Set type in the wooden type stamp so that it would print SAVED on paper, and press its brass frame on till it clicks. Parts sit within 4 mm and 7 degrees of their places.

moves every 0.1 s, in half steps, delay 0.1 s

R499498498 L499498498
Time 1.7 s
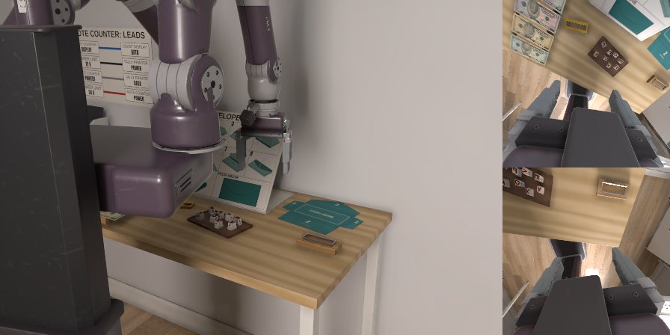C518 R506591518499600499597500475094e491470492 L450583577500600500597500475094e418481534

L499498498 B500502505
B502507517
B503514534
B504520549
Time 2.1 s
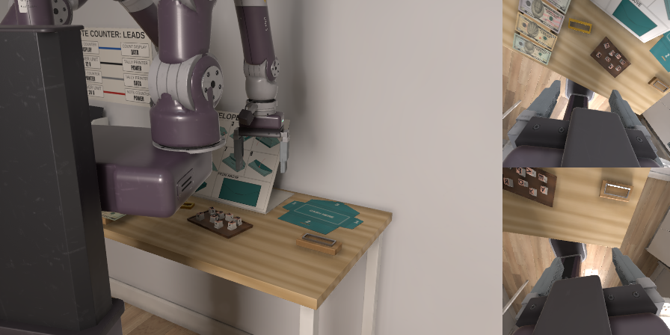C518 R503591521499600500598501478094e490470494 L446583578500600500598500478094e416481534

B505525561
B506528569
B505530573
B505529570
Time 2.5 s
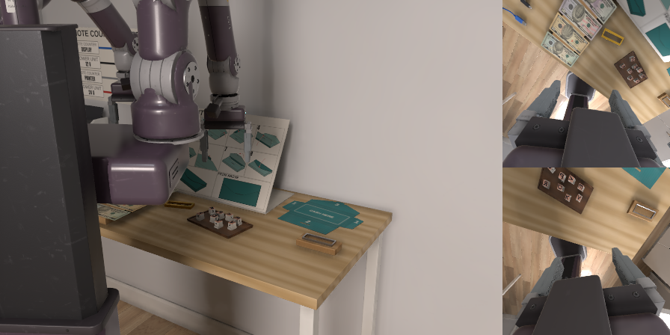C518 R480591539500600499600500496094e474470509 L413584585500600500600500496094e394481536

B505526563
B504521553
B503515538
B502508521
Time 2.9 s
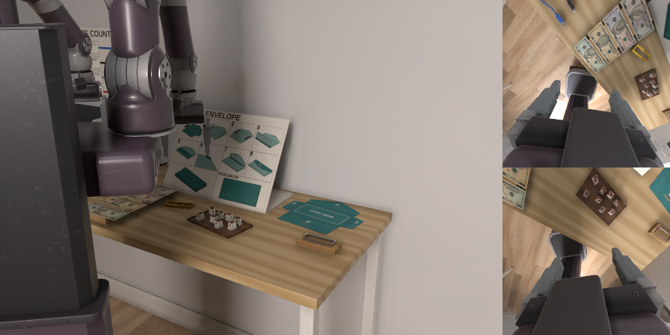C518 R456591551500600499599500513094e454470521 L382583586501600500599499513094e371481534

hold
hold
R503500498
hold
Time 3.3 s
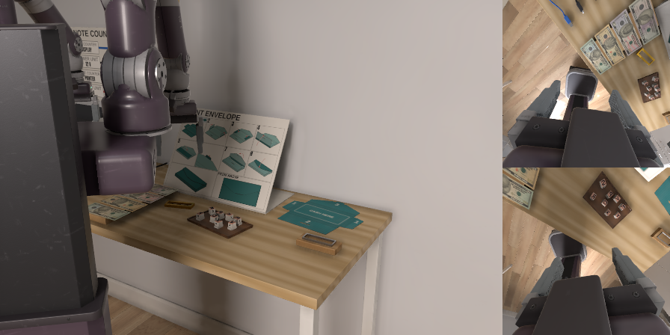C518 R453591553500600499599500515094e450470523 L379583585500600500599500515094e366481533

hold
hold
hold
hold
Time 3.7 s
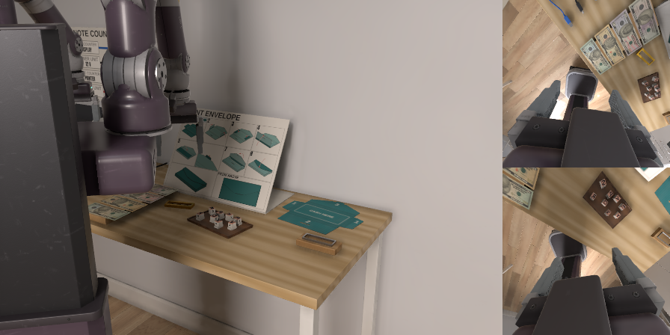C518 R453591553500600499599500515094e450470524 L378583585500600500599500515094e366481533

R511500505
R520502515502500499500
R538514529
R553528540
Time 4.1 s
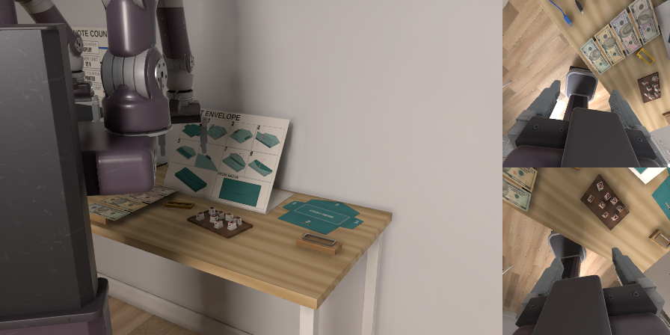C518 R456592555500600500599500515094e451471525 L379583585500600500599500515094e366481533

R561552545
R563574543
R557590538
R549596534
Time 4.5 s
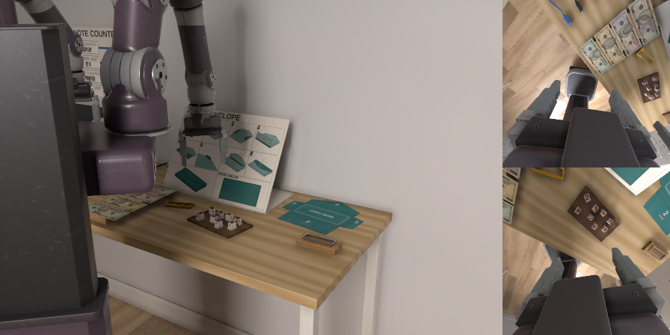C518 R469604565499600499599501515094e459481535 L379583585500600500599500515094e366481533

R537592528
R527580520
R517558510
R511536505
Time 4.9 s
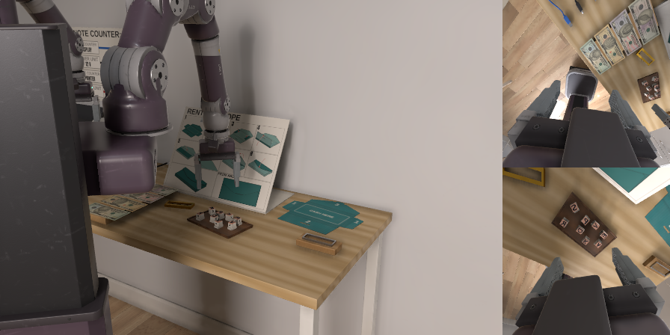C518 R476623570499600499599501515094e467498546 L379583585500600500599500515094e366481533

R504516502
hold
hold
hold
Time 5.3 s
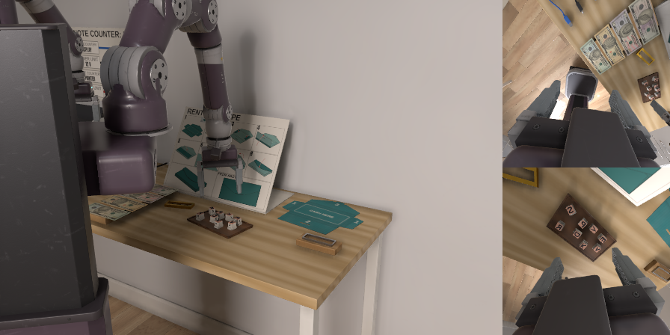C518 R477626571500600500599500515094e469503547 L379583585500600500599500515094e366481533

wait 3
R498496497
R498494497
hold
hold
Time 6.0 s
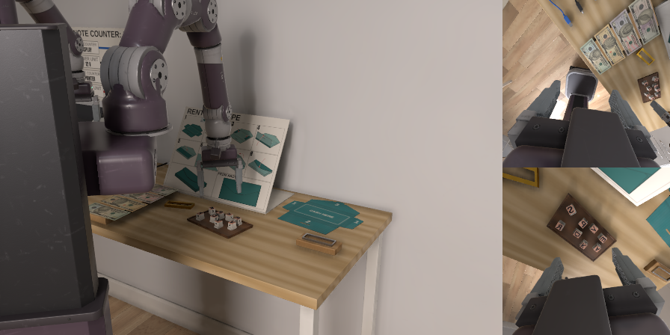C518 R477626571500600500599500515094e468503547 L379583585500600500599500515094e366481533

hold
R495504503500514500460
R491512509500528500460
R487526519500552500460
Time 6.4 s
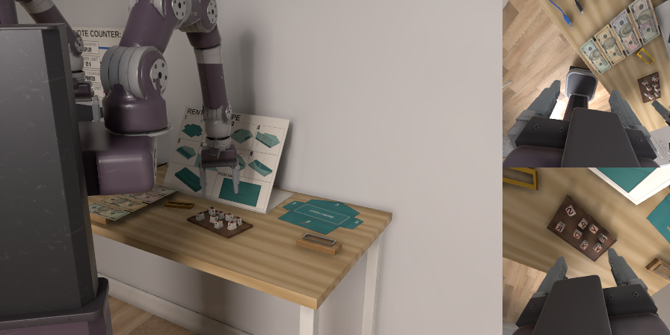C518 R476626572500600500600500509064e468503548 L379583585500600500599500515094e366481533

R481538528503574500470
R479552530503578500500
R483560527500568500500
R489552515500540500500
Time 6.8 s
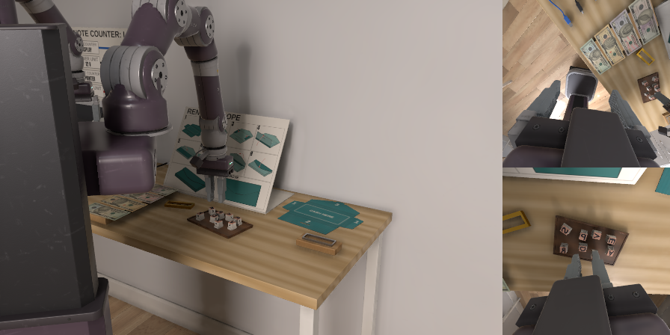C518 R473636577500600500592500461023e466511552 L379583585500600500599500515094e366481533

R495538503503516500500
R499518498
hold
hold
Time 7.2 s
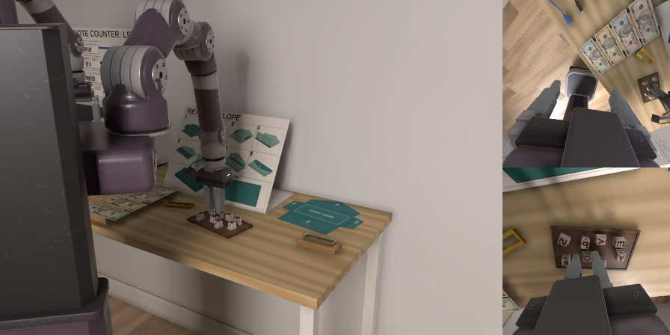C518 R472643579500600500587500450023e466520554 L379583585500600500599500515094e366481533

hold
hold
R500504500
R500512500500498500500
R499522498
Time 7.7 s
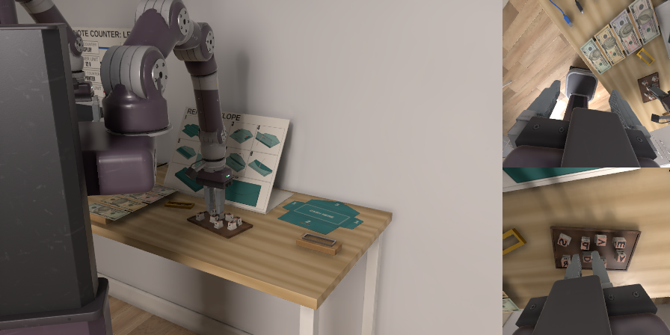C518 R472644579500600500587500450023e466520554 L379583585500600500599500515094e366481533

R499526498
R499520498
R499508498502500499476
hold
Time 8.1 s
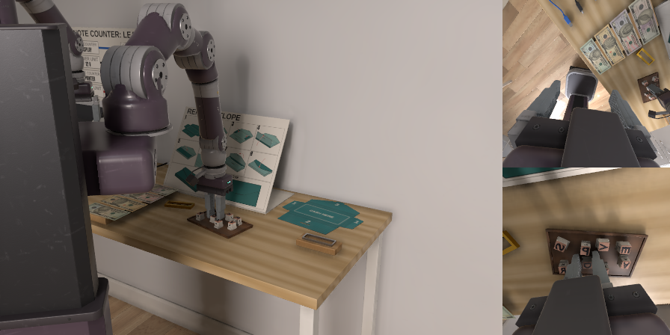C518 R472649579500600500587500451021e466525555 L379583585500600500599500515094e366481533

hold
R499500498
R499498498
R499486498
R500470497
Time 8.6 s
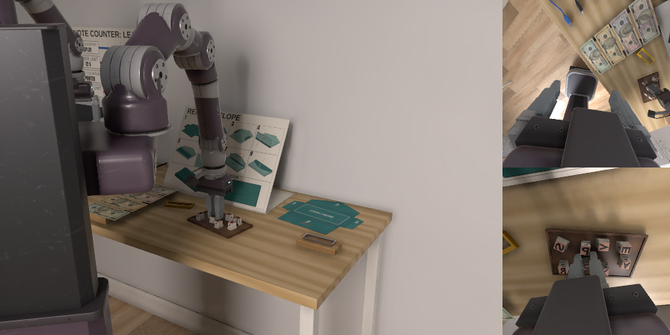C518 R472649579500600500587500451016e466525555 L379583585500600500599500515094e366481533

R510446490500508500500
R528434480500520500500
R560448460498542501500
R587474443498562501500
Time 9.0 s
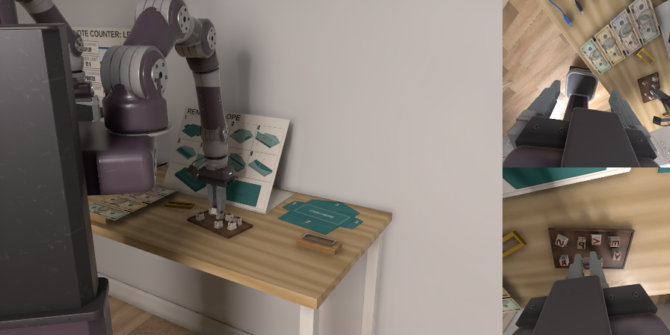C518 R475640577500600501584501445016e468516553 L379583585500600500599500515094e366481533

R603492434497574500500
R607496433499576498500
R608498430499576498500
R608498430499578498500
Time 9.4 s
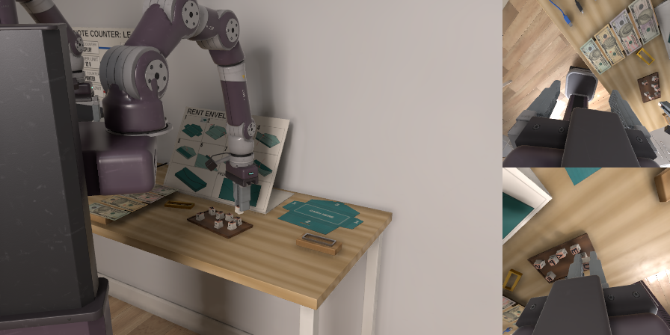C518 R495636565499600500548501413016e482513544 L379583585500600500599500515094e366481533

R608498430499578498500
R608498430499576498500
R609498429499578498500
R608498430499576498500
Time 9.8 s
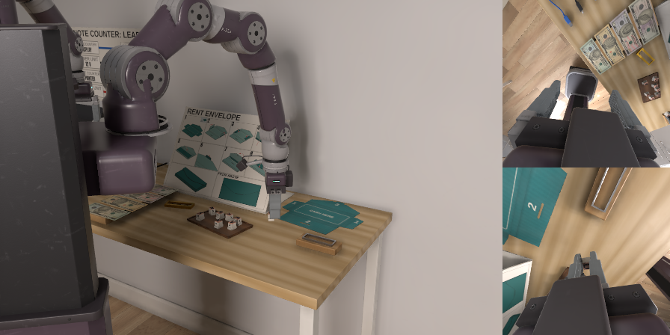C518 R517636552499600500496500400016e497515533 L379583585500600500599500515094e366481533

R595506437499570498500
R581516445499560498500
R552524466500538497500
R523526484500516497500
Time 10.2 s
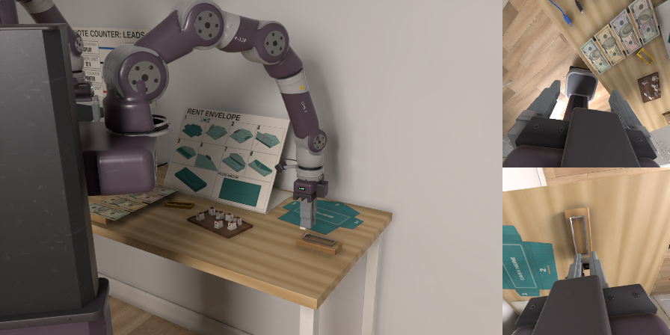C518 R537638540499600500449500414016e508520522 L379583585500600500599500515094e366481533

R504516495
hold
R499498498
hold
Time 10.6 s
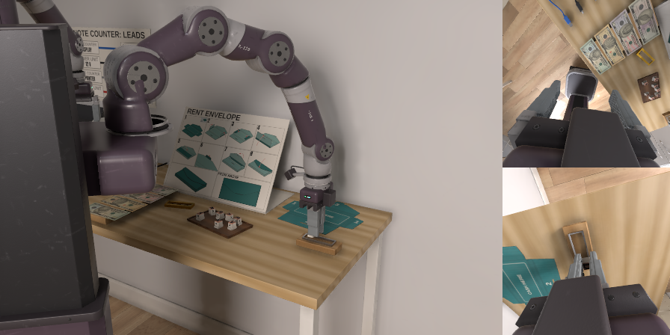C518 R540642538500600500443500418016e509524521 L379583585500600500599500515094e366481533

hold
hold
hold
R493498510500496500500
R491500521500494500500
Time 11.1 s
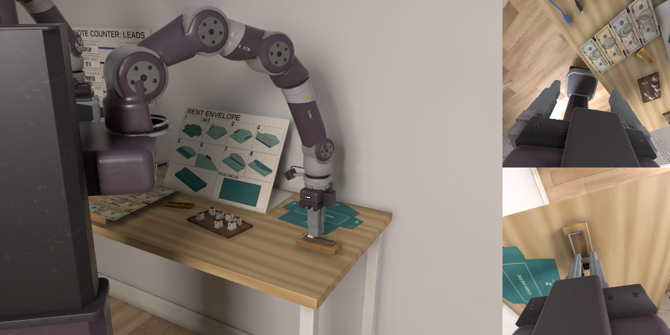C518 R540642539500600500443500418016e509524521 L379583585500600500599500515094e366481533

R491504521500494500500
R493506510
R497510502
R499510498
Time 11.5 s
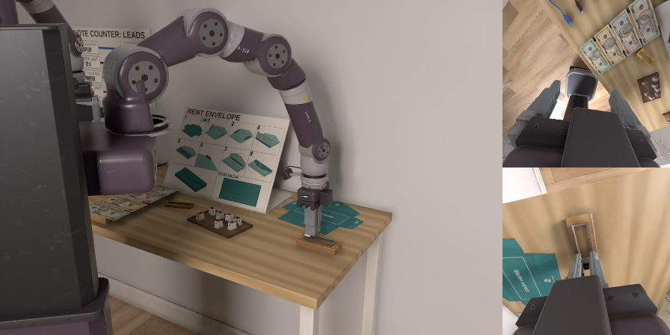C518 R539643542500600500446500416016e508525523 L379583585500600500599500515094e366481533

R497508500
R497504502
R495500503
R494498502
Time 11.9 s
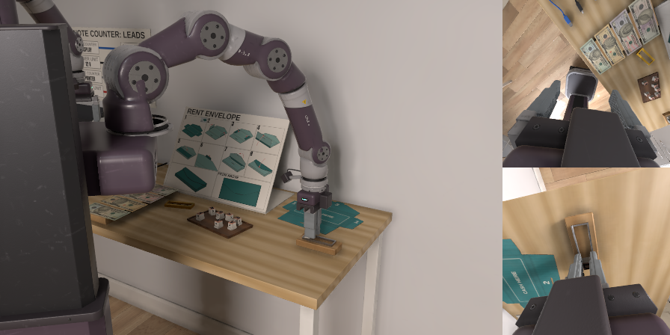C518 R539645543500600500446500416016e508527524 L379583585500600500599500515094e366481533

R494502499
R496504498
R499502498
hold
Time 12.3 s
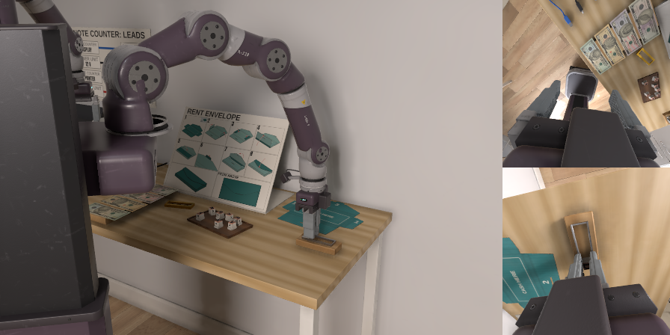C518 R538646543500600500446500416016e508528524 L379583585500600500599500515094e366481533

hold
R499502498500500500510
R499502498500500500508
hold
hold
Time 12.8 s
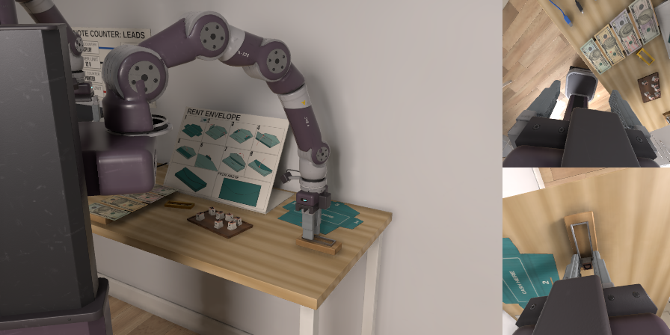C518 R538646543500600500446500416024e508528524 L379583585500600500599500515094e366481533

R498490497
R498478497
R485466506500488500500
R460460524500468500500
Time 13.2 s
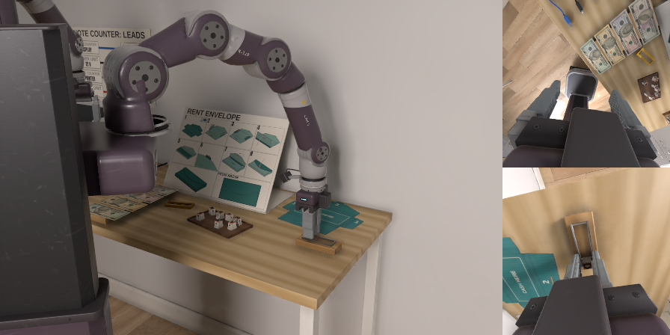C518 R538645543500600500446500416024e508527524 L379583585500600500599500515094e366481533

R433466543500446500500
R411482558500426500500
R400494567500416500500
R396498567500412500500
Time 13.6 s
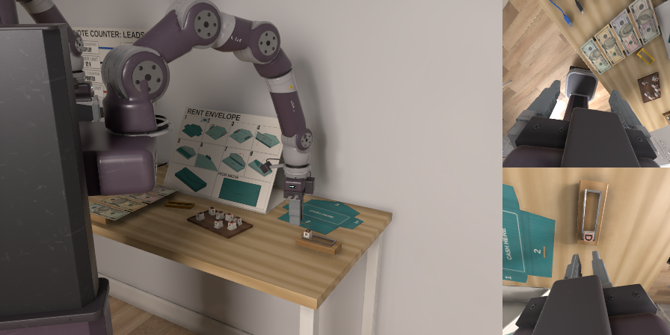C518 R526639551500600500478500402024e501519531 L379583585500600500599500515094e366481533

R394500568500412500500
R394498568501412502500
R398502563500416503500
R407506559498424501500
